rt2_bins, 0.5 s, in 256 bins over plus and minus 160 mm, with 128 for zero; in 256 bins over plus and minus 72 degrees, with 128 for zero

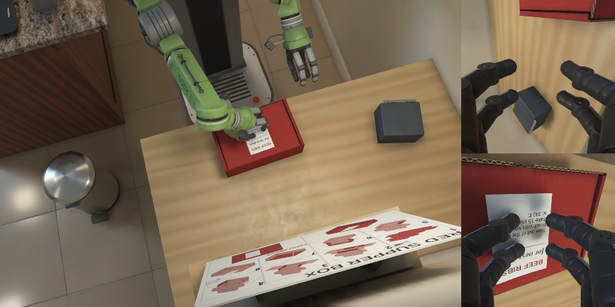R 535 1 112, -5 46 -89, -9 88 46, 26, tips 18 -26 149, 18 16 146, -18 16 146, -18 -24 148. L 461 181 171, 77 1 -64, -64 0 -77, 44, tips 18 30 146, 18 -30 146, -18 -30 147, -18 29 146. Base. Camera 948 -125 1253, -30 2 -95, 32 95 -8

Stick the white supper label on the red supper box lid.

0 132 47 163 128 128 128 194 128 139 127 128 128 128 128 128 128 128 138 127 128 128 128 128 128 128 166 128 128 128 128 128 128 128 128 128 128 128 128 128 128 128
